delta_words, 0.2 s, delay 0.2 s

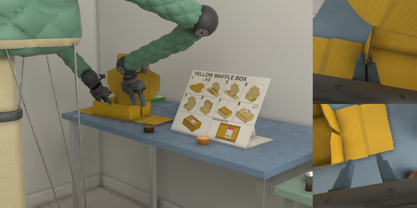R -85 403 2099, 27 90 34, 79 0 -62, 46. L -261 465 2410, 43 76 49, 77 -1 -64, 2. Base. Camera 509, 0 19 98, 100 1 0

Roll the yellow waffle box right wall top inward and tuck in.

R right 34 down 56 near 64 tipaway 21 tipright 16 L left 5 down 6 away 3 tipnear 2 tipright 7 close 2 B500500500
